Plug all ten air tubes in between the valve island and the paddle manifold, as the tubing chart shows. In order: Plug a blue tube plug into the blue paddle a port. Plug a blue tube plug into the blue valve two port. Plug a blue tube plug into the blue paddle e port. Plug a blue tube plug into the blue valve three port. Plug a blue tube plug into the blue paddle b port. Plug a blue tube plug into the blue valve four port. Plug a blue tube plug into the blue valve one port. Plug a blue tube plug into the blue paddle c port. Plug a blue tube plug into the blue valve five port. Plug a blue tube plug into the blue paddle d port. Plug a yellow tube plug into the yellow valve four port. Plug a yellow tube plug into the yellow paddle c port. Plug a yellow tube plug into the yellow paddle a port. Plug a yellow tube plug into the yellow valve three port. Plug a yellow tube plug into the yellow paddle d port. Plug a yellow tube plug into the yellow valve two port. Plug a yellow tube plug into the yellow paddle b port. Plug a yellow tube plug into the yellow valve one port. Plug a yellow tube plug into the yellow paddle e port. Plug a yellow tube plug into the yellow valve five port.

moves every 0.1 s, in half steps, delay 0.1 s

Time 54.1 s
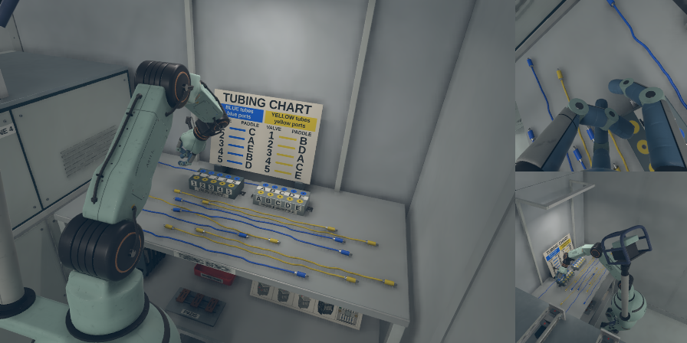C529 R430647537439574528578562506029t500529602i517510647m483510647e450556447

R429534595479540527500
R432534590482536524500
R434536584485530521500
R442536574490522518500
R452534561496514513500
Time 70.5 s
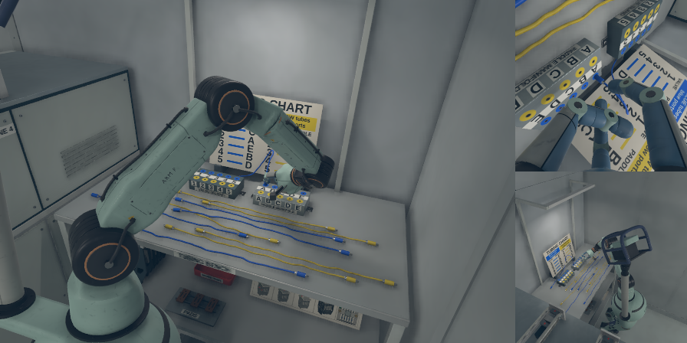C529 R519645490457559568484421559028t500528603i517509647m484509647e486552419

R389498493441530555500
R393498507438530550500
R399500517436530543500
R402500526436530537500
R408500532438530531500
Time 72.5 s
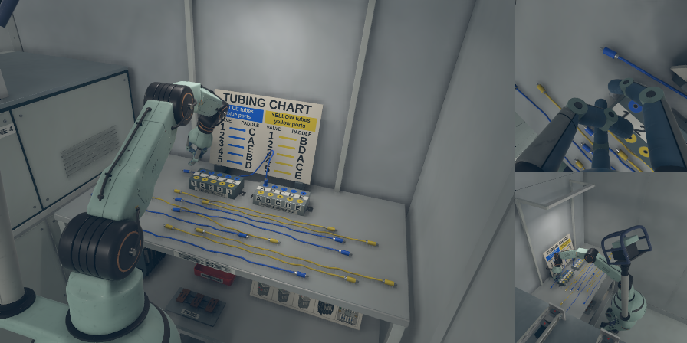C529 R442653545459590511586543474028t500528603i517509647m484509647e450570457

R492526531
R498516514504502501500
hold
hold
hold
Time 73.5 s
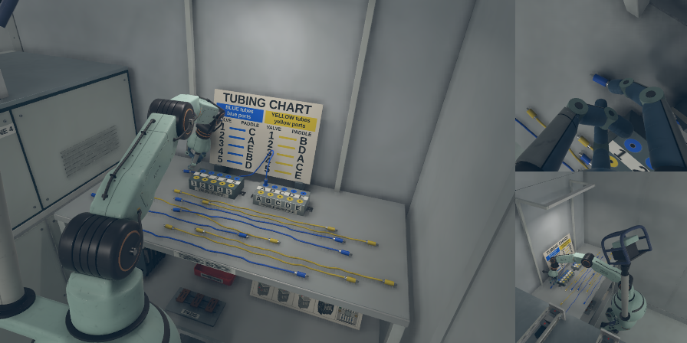C529 R439664553460591513586542471028t500528603i517509647m484509647e449582463

R494532500
R496524501
R498518499
Ri501502501m499502501
R498512499i501504502m498505502
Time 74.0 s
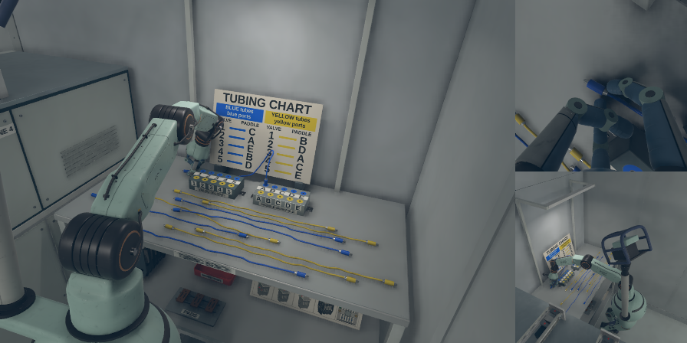C529 R438671553460591513587542474026t500528603i516507646m484507646e448586465

Ri502507503m497508503
Ri502510503m496510504
Ri490500501m510500501
Ri483494491m517494491
hold
Ri492498494m508498494
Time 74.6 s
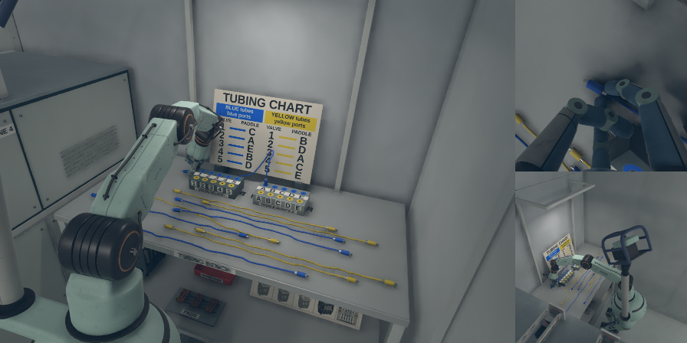C529 R438671553460591513587542474018t500528603i510505646m490505645e448586465

Ri494502498m507501497
Ri495502499
hold
hold
hold
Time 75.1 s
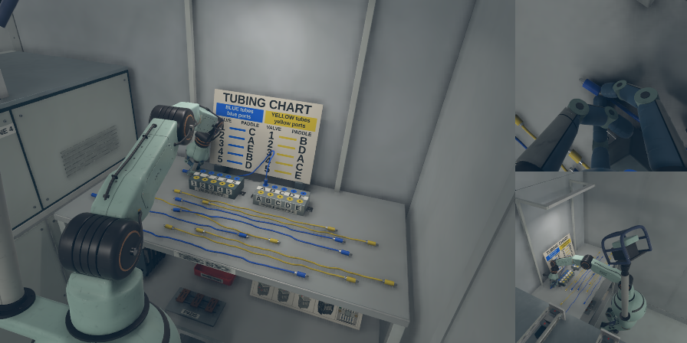C529 R438672553460591512587542474016t500528603i509503643m491503643e448586465

hold
Rt500500497i484493489m516493489
Rt500500498
Ri484494490m515494490
Rt500500501i485498492m514498492
Rm514500492
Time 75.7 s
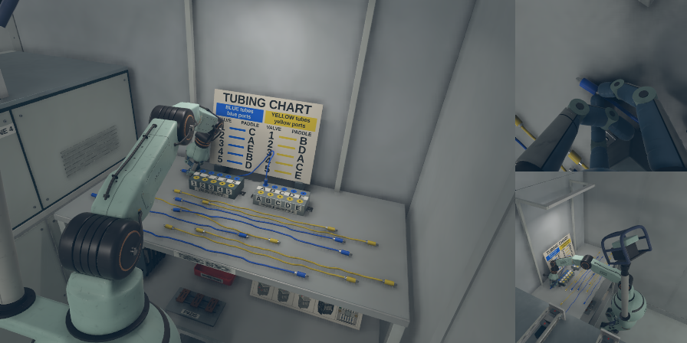C529 R438672553460591512587542474014t500528600i509499641m491499641e448586465

Rt500500502
hold
hold
hold
hold
R500478500
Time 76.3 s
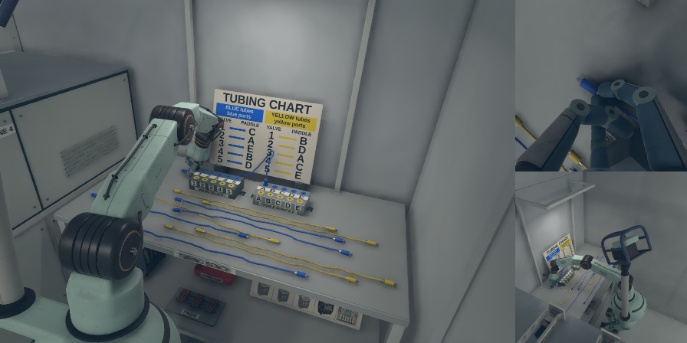C529 R438672553460591512587542474014t500528603i509500642m491500641e448586465

R501454498501498498500
R504426493504488495500
R505404489509478490500
R509386486513468485500
R512376481515458479500
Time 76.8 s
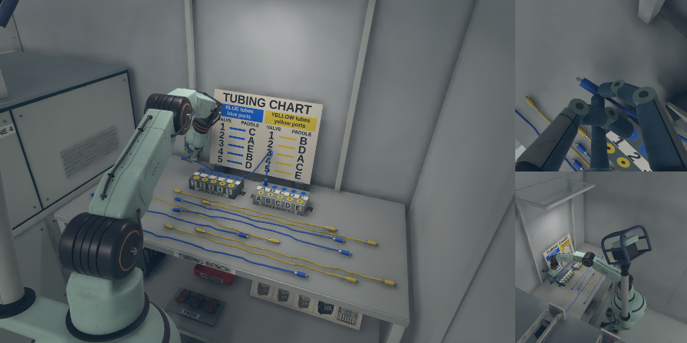C529 R439654551463592513591538486014t500529603i509500642m492500641e447577461

R515372478516450476500
R516374476515448471500
R517374474514446469500
R519374472512444468500
R521374473511444466500
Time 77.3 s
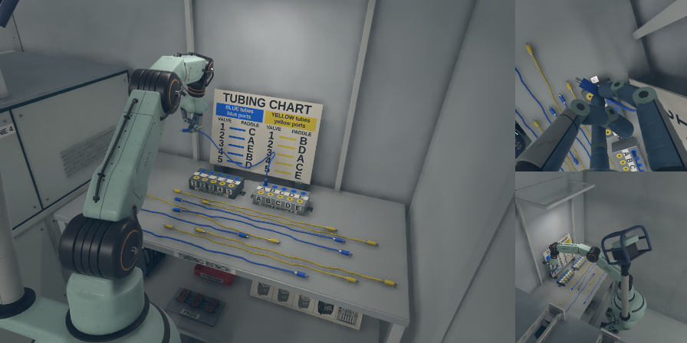C529 R444619545481597514592513536014t500528603i509500642m492500640e444559451

R523376474509446465500t500499498
R527378473509450465500
R529382473508456467500t500500499
R520426483505474478500
R508480496t500501502
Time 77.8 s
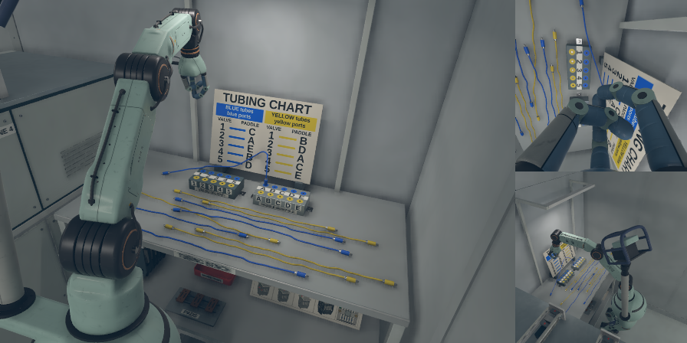C529 R451586538504598521566482573010t500528601i506500640m495500639e440548442

hold
R499502502t500500501
Rt500499498
Ri495501500m506500500
Ri511510506m489509507
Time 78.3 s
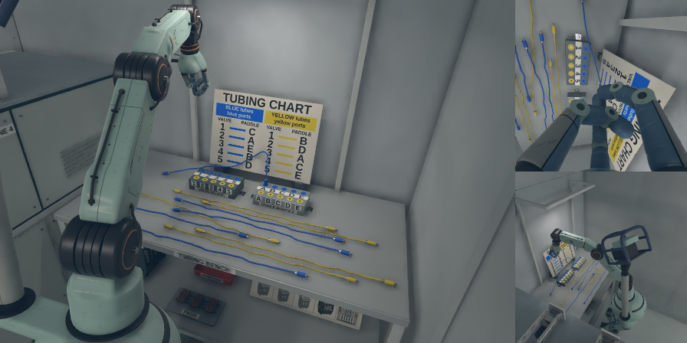C529 R452586538505598520565481574010t500528602i506500640m495500639e440548442

hold
Rm490508505
Ri505503502
Rt500501501
hold
Rt500501502
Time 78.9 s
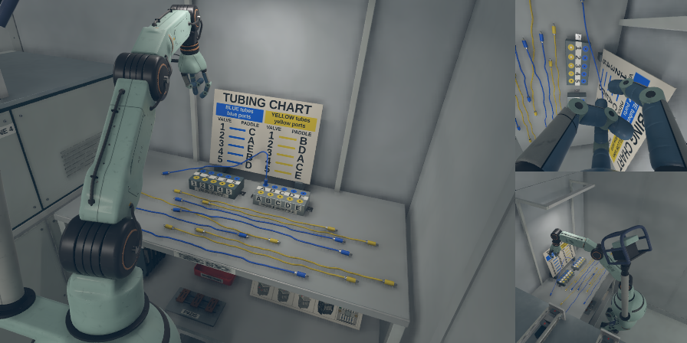C529 R452586538505598520565481574028t500529602i517510647m484510647e440548442

Rt500500501
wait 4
R493486483
R485472462
R472470435496500507500
R460480412491502514500
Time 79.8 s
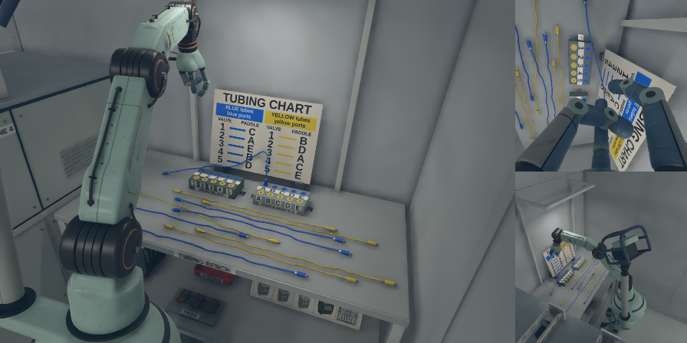C529 R450583534505598520565481574028t500528602i517510647m484510647e439544437

R454488400488506517500
R448492396487508521500
R444496397488508526500
R440502402487510527500
R436522430483512528500
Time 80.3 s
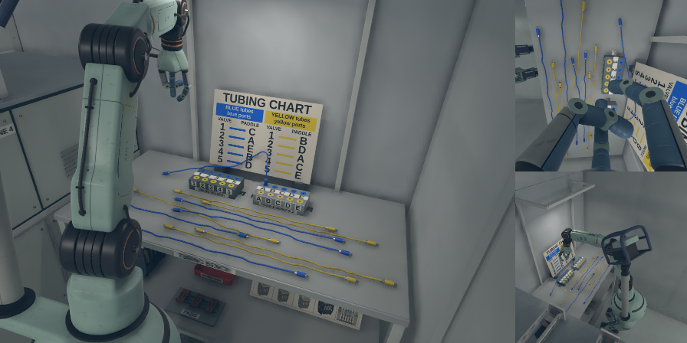C529 R437580507489599512570499571028t500528602i517510647m484510647e437530414

R434546469480512530500
R456572520478518531500
R485592556476526530500
R505600573476530530500
R511600573478532531500
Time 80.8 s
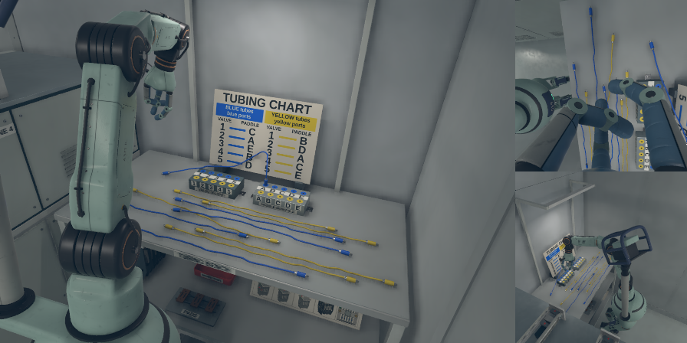C529 R424594503464593499577531556028t500528602i517509647m484510647e438531417

R514600569481534528500
R516602570481534528500
R518602570483532526500
R518604570484532524500
R517602566487530523500
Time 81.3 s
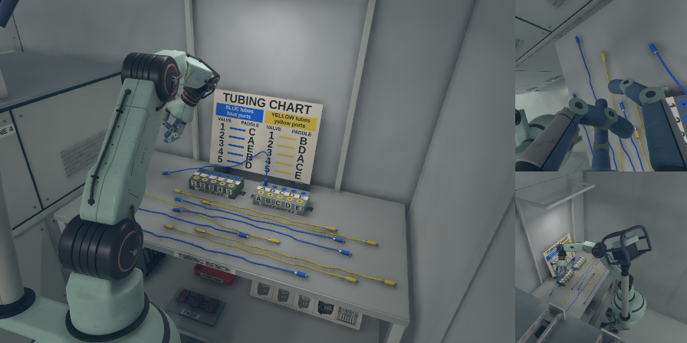C529 R426621522440580495577559523028t500528602i517509647m484510647e446550442

R518604564489528522500
R516602564492524519500
R513598560493520515500
R510586549496514511500
R507576540500510508500
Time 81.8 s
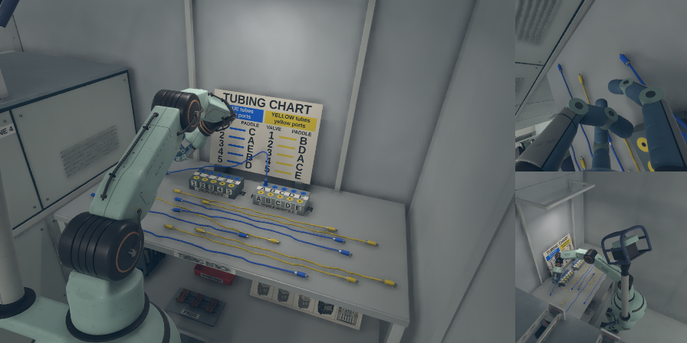C529 R430648540426567502567574498028t500528602i517509647m484510647e454576459

R502558528
R497542518
R495522509502502501500
hold
hold
